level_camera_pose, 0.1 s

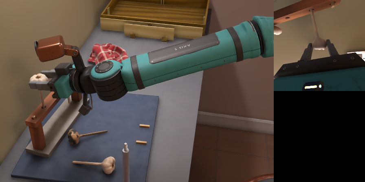R -266 580 851, -90 24 37, -38 0 -93, 47. Camera 822, 0 59 81, 100 0 0
R433645463410524537462500407047

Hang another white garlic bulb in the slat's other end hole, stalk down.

R433654463410524537462500407044
